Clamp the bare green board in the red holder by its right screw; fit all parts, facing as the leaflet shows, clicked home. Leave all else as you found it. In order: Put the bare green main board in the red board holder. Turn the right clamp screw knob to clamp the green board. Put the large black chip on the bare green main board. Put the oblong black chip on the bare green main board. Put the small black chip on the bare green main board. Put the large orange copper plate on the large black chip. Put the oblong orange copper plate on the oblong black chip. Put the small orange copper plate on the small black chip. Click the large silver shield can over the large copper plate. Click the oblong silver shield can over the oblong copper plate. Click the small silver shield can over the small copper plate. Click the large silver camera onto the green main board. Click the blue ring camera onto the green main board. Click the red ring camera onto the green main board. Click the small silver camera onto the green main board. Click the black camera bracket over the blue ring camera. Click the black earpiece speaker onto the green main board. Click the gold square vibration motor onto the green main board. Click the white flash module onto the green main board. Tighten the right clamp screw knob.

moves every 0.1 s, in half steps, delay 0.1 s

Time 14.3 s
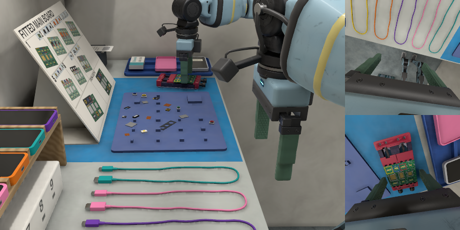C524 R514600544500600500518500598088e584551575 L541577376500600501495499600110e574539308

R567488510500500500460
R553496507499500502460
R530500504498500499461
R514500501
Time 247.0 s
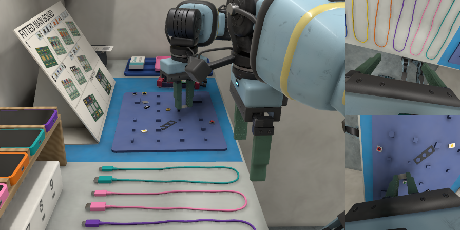C524 R510599482500600500411500455021e544560550 L533577375500600501495499600110e565538307

R507496613500534500500e572488570
R506500615500536500500e577488567
R507500613501536498500e578490560
R507500613501536498500
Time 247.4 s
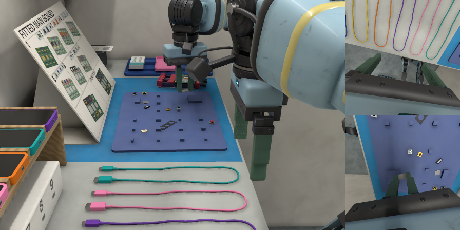C524 R511597506500600500403499477021e558558565 L533577375500600501495499600110e565538307

R505500612500534500500
R506500607500532500500
R505500593500528500500
R504502578501524498500
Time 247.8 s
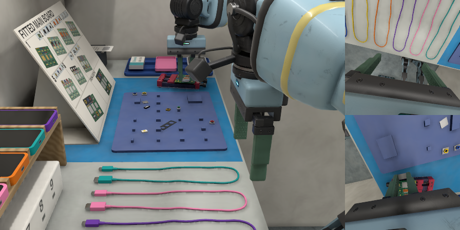C524 R512597530500600499400500502021e574556574 L533577375500600501495499600110e565538307

R504510557503516500500
R503516535502508501500
R499512517500504500500
hold
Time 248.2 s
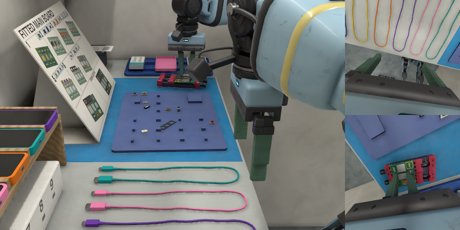C524 R513599543500600500401500515021e581556577 L533577375500600501495499600110e565538307

R500500500
hold
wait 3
R500502500
R500504500
